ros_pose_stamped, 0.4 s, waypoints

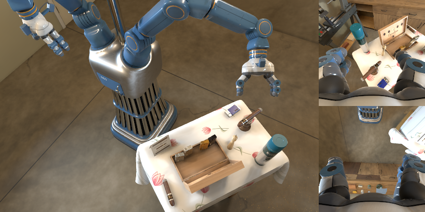R 376 46 1382, 0 0 -100, 0 100 0, 115, tips 0 -72 116, 15 70 117, -15 70 117. L 92 756 1222, 73 41 -54, 45 -89 -7, 96, tips 0 60 116, 15 -58 117, -15 -58 117. Camera 657 758 1932, -40 -33 -85, -54 84 -8
right_pose: {position: {x: 0.3758, y: 0.0460, z: 1.3820}, orientation: {x: 0.000, y: -1.000, z: 0.000, w: 0.000}}
right_gripper: {position: 0.1146}
right_thumb: {thumb_x: 0.0000, thumb_y: -0.0716, thumb_z: 0.1158}
right_index: {index_x: 0.0153, index_y: 0.0704, index_z: 0.1174}
right_middle: {middle_x: -0.0153, middle_y: 0.0704, middle_z: 0.1174}
left_pose: {position: {x: 0.0918, y: 0.7560, z: 1.2225}, orientation: {x: -0.858, y: -0.187, z: -0.457, w: 0.139}}
left_gripper: {position: 0.0957}
left_thumb: {thumb_x: 0.0000, thumb_y: 0.0599, thumb_z: 0.1162}
left_index: {index_x: 0.0152, index_y: -0.0584, index_z: 0.1172}
left_middle: {middle_x: -0.0152, middle_y: -0.0584, middle_z: 0.1172}

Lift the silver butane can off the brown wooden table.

right_pose: {position: {x: 0.3754, y: 0.0458, z: 1.3823}, orientation: {x: 0.000, y: -1.000, z: 0.000, w: 0.000}}
left_pose: {position: {x: 0.1226, y: 0.8261, z: 1.1349}, orientation: {x: -0.757, y: -0.238, z: -0.580, w: 0.184}}
left_gripper: {position: 0.0964}
left_thumb: {thumb_x: 0.0000, thumb_y: 0.0602, thumb_z: 0.1161}
left_index: {index_x: 0.0152, index_y: -0.0580, index_z: 0.1172}
left_middle: {middle_x: -0.0152, middle_y: -0.0580, middle_z: 0.1172}
